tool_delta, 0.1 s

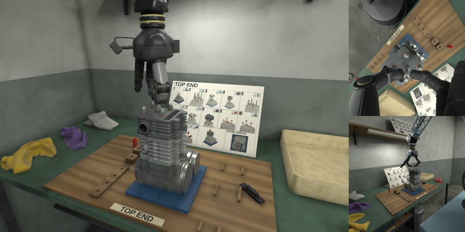R -49 143 508, 1 100 1, -32 0 95, 13, tips 0 -19 158, 30 123 159, 0 17 160, -30 125 157. Base. Camera 442, 0 35 94, 100 1 0

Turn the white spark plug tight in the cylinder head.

R500500500501500456500t500500500i500503498m500499500r500500499 B500500500
